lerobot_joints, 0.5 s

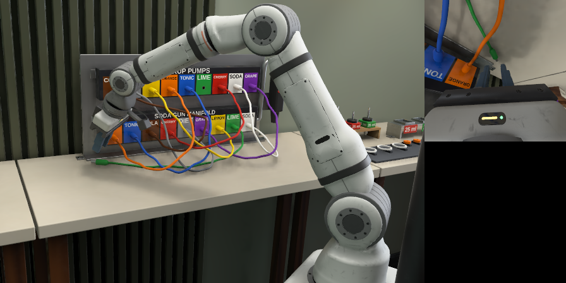R joints -8 27 90 -14 33 1, 729 68 64, 52 -6 -85, -23 95 -20, 24. Torso joints 278. Base. Camera -145 845 421, 53 -80 -28, -82 -57 5
{"j1.pos": -8.2, "j2.pos": 26.5, "j3.pos": 90.4, "j4.pos": -13.5, "j5.pos": 33.2, "j6.pos": 0.8, "grip.pos": 22, "t1.pos": 277.9, "forward.pos": 0.0, "left.pos": 0.0, "turn_left.pos": 0.0}

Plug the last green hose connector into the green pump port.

{"j1.pos": -7.8, "j2.pos": 27.5, "j3.pos": 90.8, "j4.pos": -14.2, "j5.pos": 31.5, "j6.pos": 1.4, "grip.pos": 22, "t1.pos": 277.8, "forward.pos": 0.2, "left.pos": 0.0, "turn_left.pos": 0.0}
